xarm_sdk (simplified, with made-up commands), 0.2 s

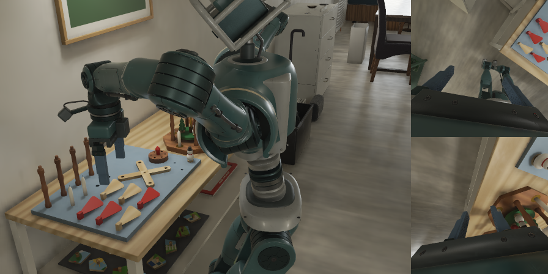R 104 -542 892, 6 -33 -94, 98 20 -1, 49. L 329 257 1158, 0 0 -100, 0 -100 0, 110. Base. Camera 24 1059 1613, 10 -90 -42, -99 -10 -3
right.set_servo_cartesian([103.8, -541.7, 892.2, -179.5, 19.8, 101.6])
right.set_gripper_position(381)
left.set_servo_cartesian([329.0, 256.5, 1157.9, 179.9, 0.0, 0.0])
left.set_gripper_position(850)
base.move(0.0, 0.0, 0.0)

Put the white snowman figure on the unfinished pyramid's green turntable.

right.set_servo_cartesian([103.5, -542.0, 892.0, -179.5, 19.8, 101.6])
left.set_servo_cartesian([328.6, 256.1, 1158.1, 180.0, 0.0, 0.0])
base.move(5.3, 15.0, 0.1)
